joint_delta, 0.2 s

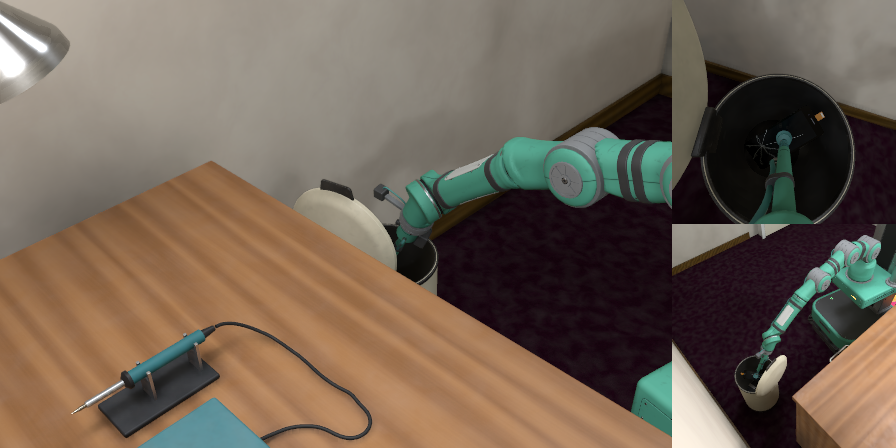R joints -10 73 25 30 -7 26 145, 900 152 302, 48 8 -87, 57 -79 23, 0. Torso joints 235. Camera -302 890 1435, 72 -38 -58, -50 -86 -6

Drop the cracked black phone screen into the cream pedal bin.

R500564477464503489502500
